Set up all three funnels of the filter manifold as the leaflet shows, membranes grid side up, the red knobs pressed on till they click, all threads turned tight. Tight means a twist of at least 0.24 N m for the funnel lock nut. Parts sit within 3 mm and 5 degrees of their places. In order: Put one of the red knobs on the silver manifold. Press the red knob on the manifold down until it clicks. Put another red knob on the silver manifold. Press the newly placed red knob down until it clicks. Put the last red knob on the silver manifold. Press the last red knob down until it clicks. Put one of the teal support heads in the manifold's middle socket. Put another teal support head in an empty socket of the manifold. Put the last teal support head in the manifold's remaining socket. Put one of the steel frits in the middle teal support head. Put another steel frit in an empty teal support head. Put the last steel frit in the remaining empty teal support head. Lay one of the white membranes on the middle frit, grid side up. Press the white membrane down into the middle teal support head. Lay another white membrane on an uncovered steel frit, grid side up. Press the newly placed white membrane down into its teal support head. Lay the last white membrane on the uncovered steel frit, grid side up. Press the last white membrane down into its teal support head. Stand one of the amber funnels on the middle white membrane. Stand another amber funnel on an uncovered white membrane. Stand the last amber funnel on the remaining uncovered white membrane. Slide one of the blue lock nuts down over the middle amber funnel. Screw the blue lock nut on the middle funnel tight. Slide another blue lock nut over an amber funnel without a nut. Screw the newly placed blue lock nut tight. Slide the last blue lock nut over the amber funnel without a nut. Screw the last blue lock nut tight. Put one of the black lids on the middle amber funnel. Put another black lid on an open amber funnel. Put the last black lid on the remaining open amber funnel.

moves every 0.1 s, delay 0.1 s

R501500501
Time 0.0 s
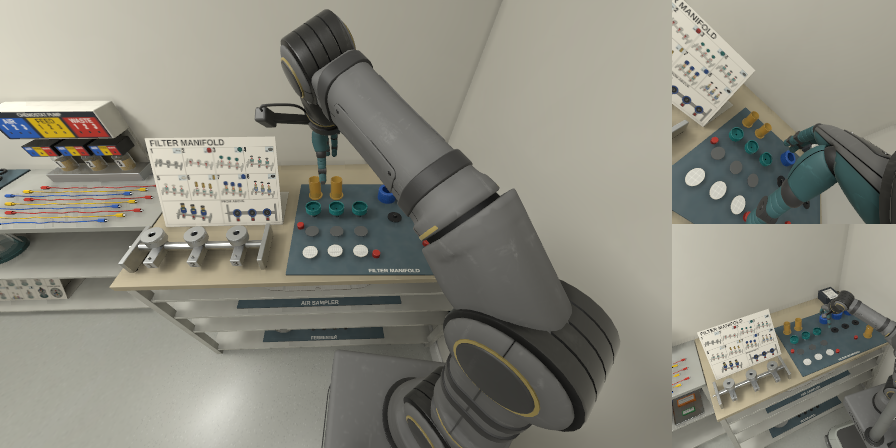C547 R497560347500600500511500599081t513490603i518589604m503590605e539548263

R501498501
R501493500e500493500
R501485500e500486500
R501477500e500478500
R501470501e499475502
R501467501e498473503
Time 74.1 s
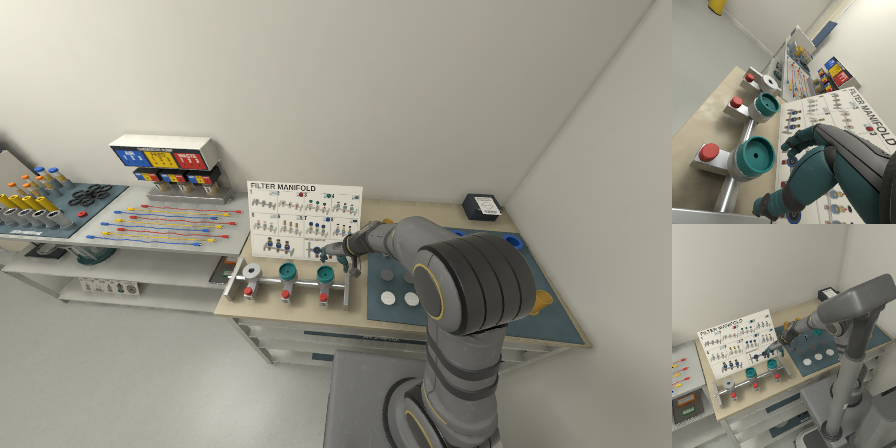C547 R506650349501600500416500555067t512500604i518579605m503579605e537552278

R567511520500519500500
R566512520500519500500
R566512520500518500500
R566512519500518500500
R566512520500519500500
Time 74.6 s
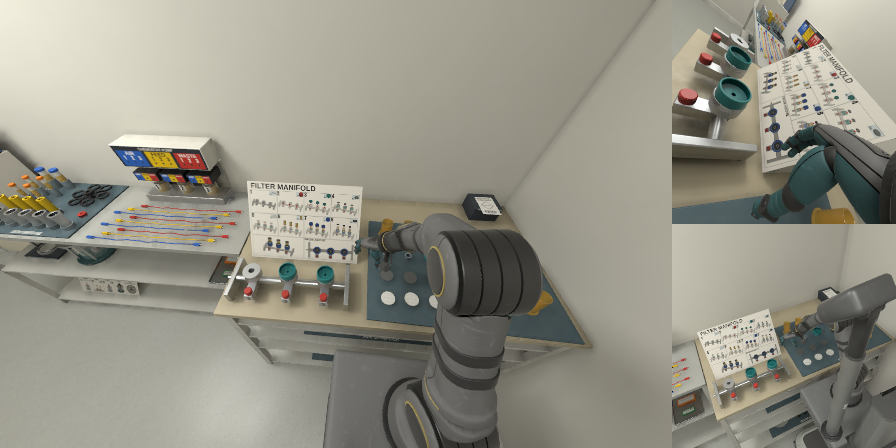C547 R535655358500600500435500576068t512499604i518580605m503579605e542554284

R566512520500519500500e509512522
R566512520500519500500
R566512519500518499500
R566512519500518499500
R566512519500519500500
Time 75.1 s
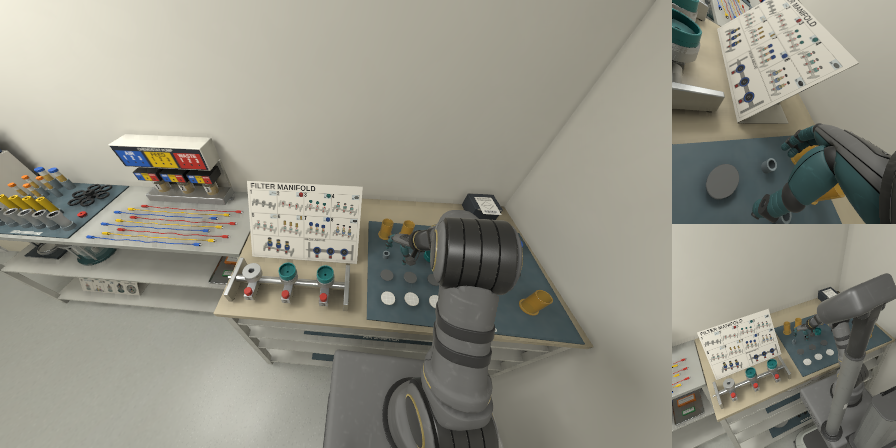C547 R559660365500600499455501589068t512499604i518580605m503579605e547560294

R565512520500519500500
R564512519500519500500
R561512519501518499500
R552510515501515499500
R540507512501511500500e511518514
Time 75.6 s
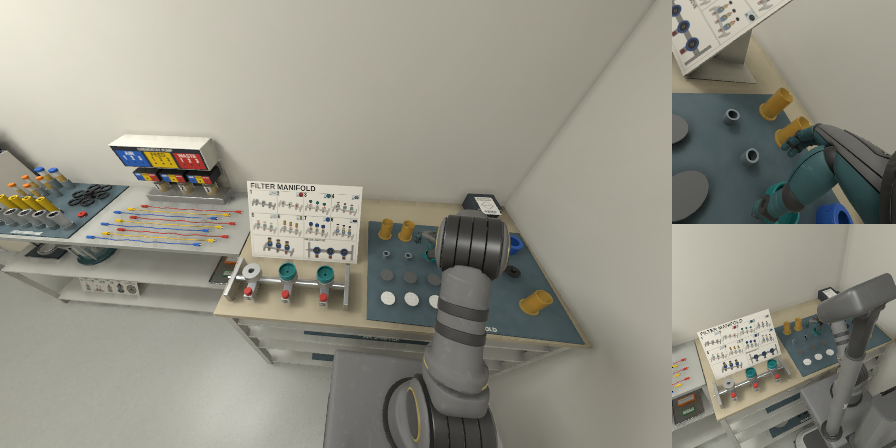C547 R587665373500600499482501598068t512499604i518580605m503579605e554570303

R524504507
R512502504500503500500
hold
hold
hold
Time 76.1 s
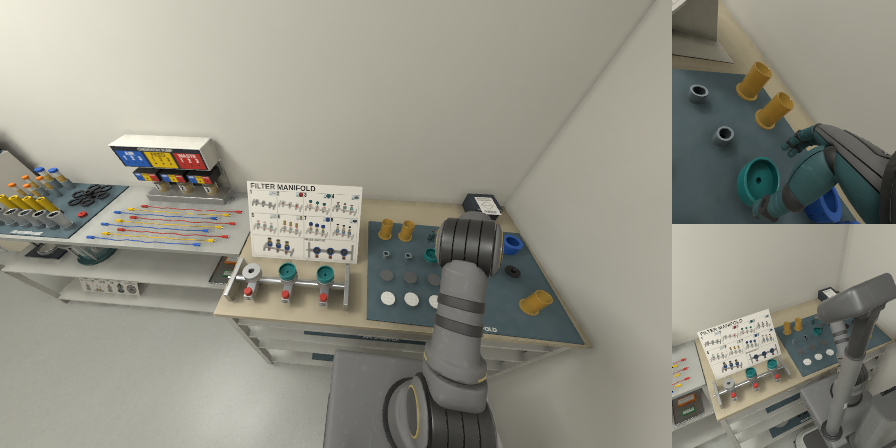C547 R593666375500600499487501599068t512499604i518580605m503579605e556573305

hold
hold
hold
hold
R500508498
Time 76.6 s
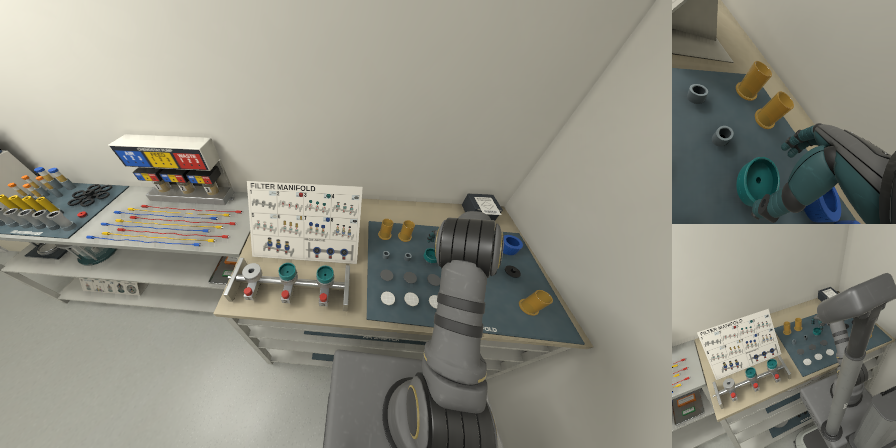C547 R593666375500600499487501599068t512499604i518580605m503579605e555573305

R500516498
R501524498
R500524499501500500500
R500517499
hold
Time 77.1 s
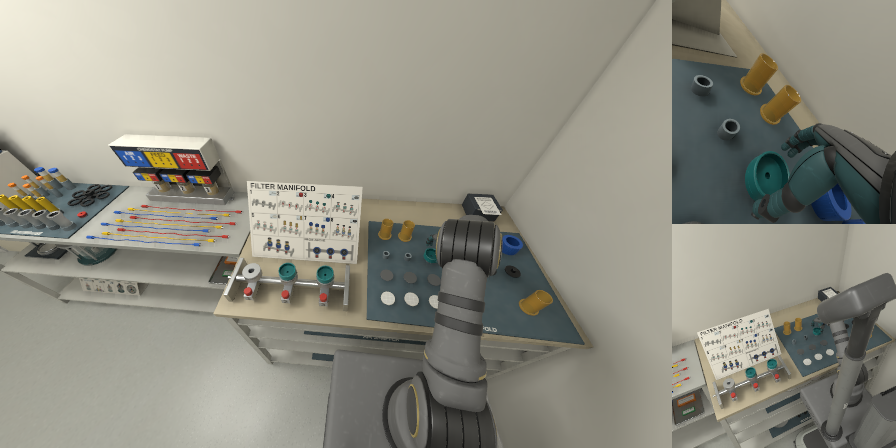C547 R593674375500600500488500599068t512499604i518580605m503579605e558576307

hold
hold
hold
Rt500506500i500494500m500494500
R500500500t500511500i500489500m500489500
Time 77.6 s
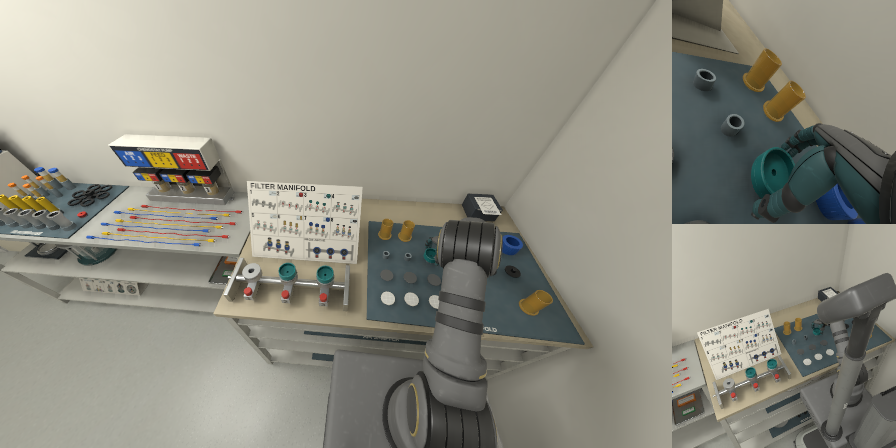C547 R593675375500600500488500599065t513500604i518578605m503578605e558576307

Rt500505500i500497500m500498500
Ri500499500m500499500
Ri500499500m500499500
Rt500505500i500495500m501497500
Rt501510500i500493500m501496500
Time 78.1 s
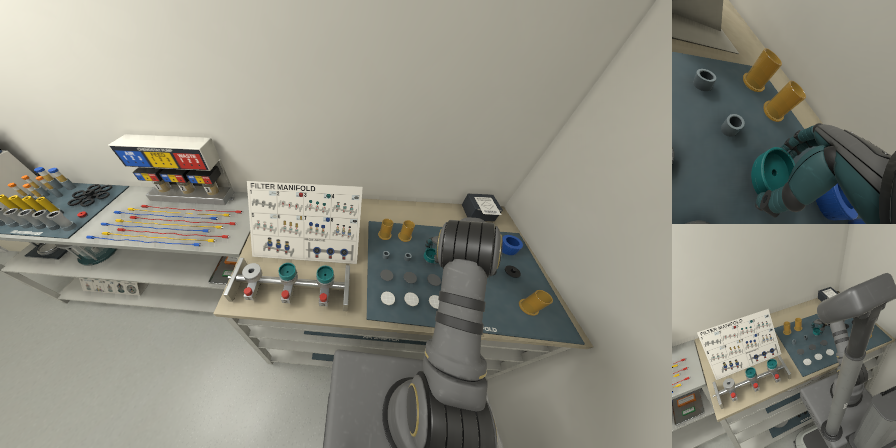C547 R593675375500600500488500599053t513506604i518572605m503572605e558576307

Rt500501500i500499500m501500500
Rt500504500i500497500m500498500
Rt500509500i500494500m500497500
Rt501513499i500491499m500496499
hold
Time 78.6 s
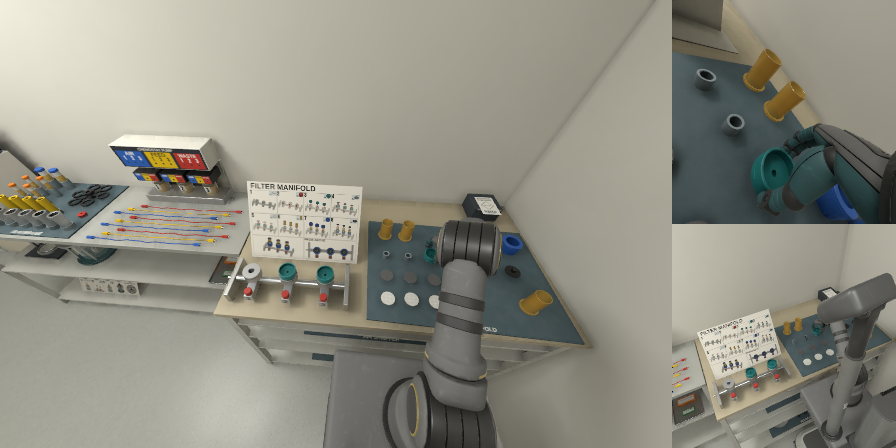C547 R593675375500600500488500599050t513508605i518571605m504571605e558576307

R501496500t501513499i499491500m500495500
R501489500m500495500
R499479500
R496468500
R484464498500497500500
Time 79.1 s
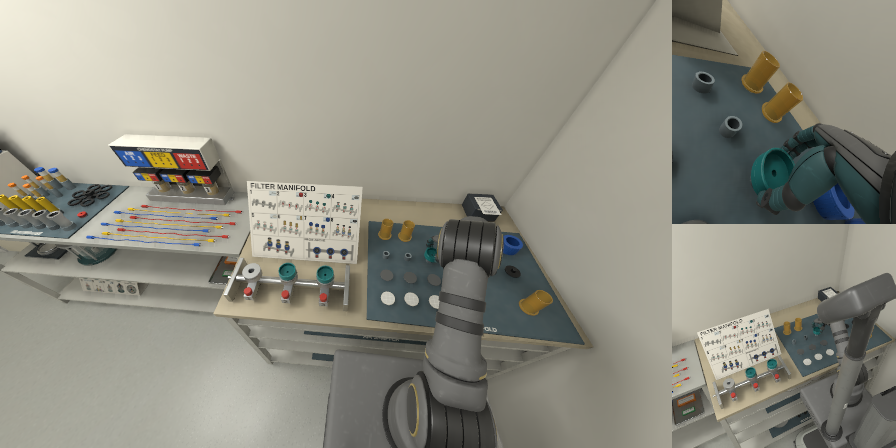C547 R593671375500600500487500599050t513508605i518570606m503571605e557573305

R465466495500492500500
R446474492500487500500
R435481490500485500500e475476479
R431486489499484500500
R430488489499484500500
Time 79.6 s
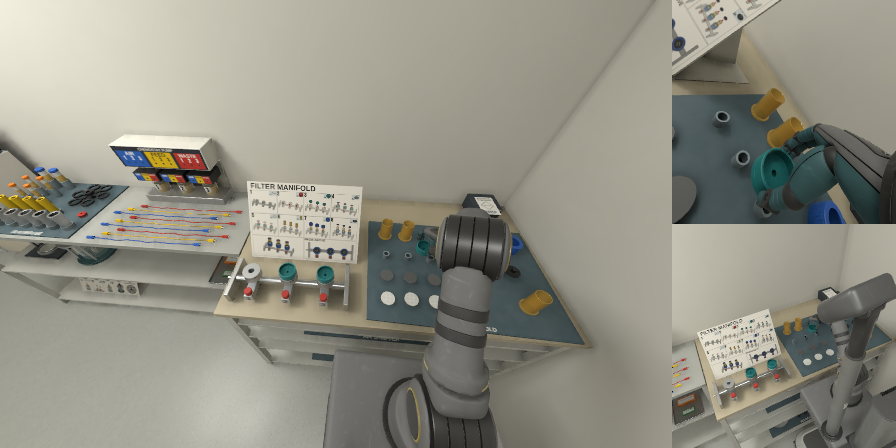C547 R576660372500600501474500597050t513508605i518570606m503571605e548563297

R429489489499484501500
R429489489500484501500
R429489489500483501500
R430488489500483500500
R430488490500483500500
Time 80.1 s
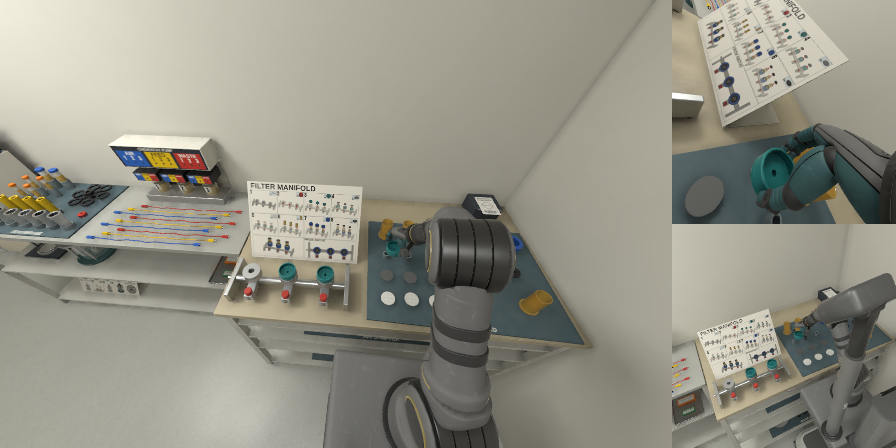C547 R547655368500600500453500588050t513508605i518570606m503571605e541557289

R430488490500484500500
R430489490500484501500
R430489489499484501500
R430489489500484501500e483499492
R430488489500484500500
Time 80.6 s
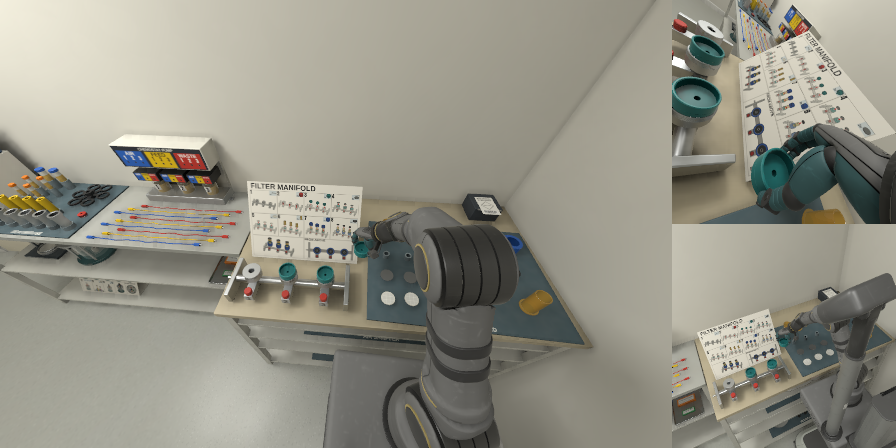C547 R515650363500600500432500574050t513508605i518570606m503571605e536555284

R430488489500484500500
R430488490500484500500
R430489490500484500500
R430489489500483501500
R430488489500483501500
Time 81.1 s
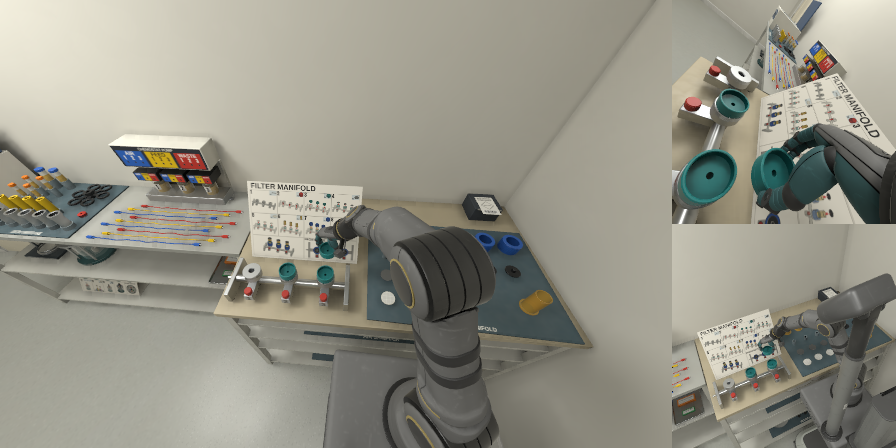C547 R486646358501600500417500556050t513508605i518570606m503571605e528556283

R430488489500483501500
R430488490500484500500
R430489489500484500500e471516506
R430490489500484500500e469519507
R430493489500484501500e468524508
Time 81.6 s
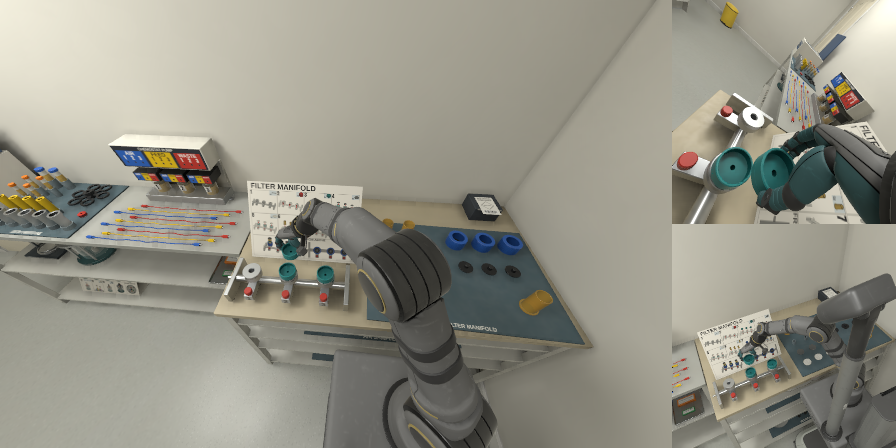C547 R457641354501600500406501535050t513508605i518570606m503571605e518562285

R431500489500484501500
R434510490500485501500
R447518492500488501500
R465525495500492501500
R483523497
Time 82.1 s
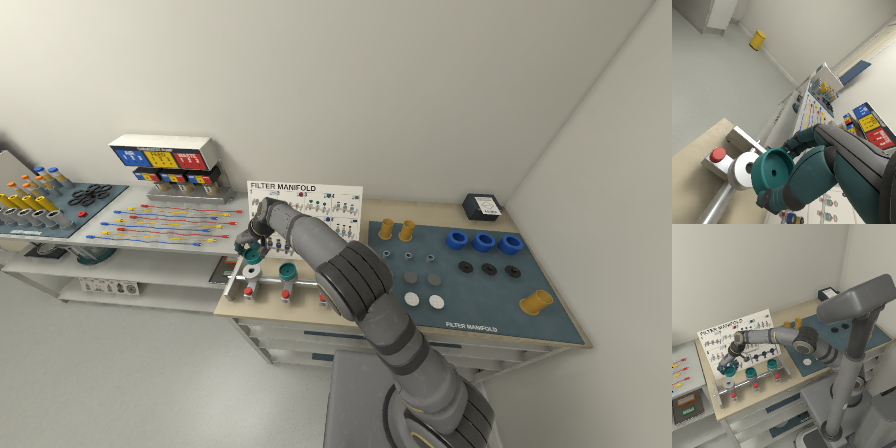C547 R434644350501600500402501518050t513508605i518570606m503571605e506575290

R494515499
hold
hold
hold
hold
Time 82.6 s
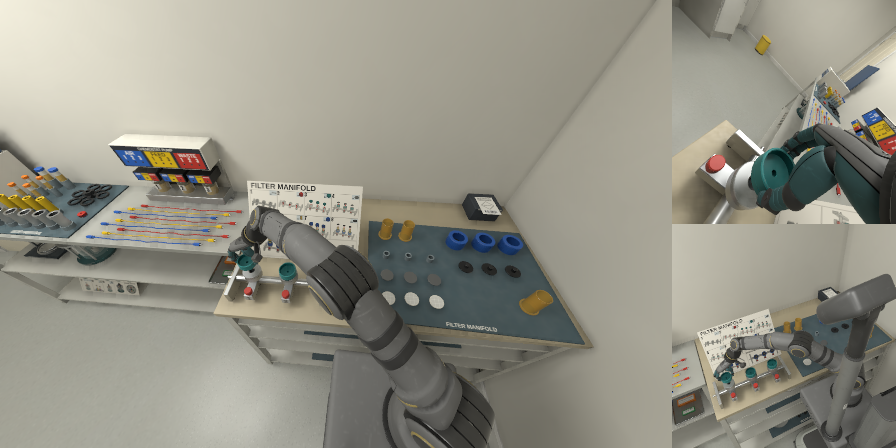C547 R431649350500600500401500515050t513508605i518570606m503571605e505577292

hold
hold
hold
hold
R502499500
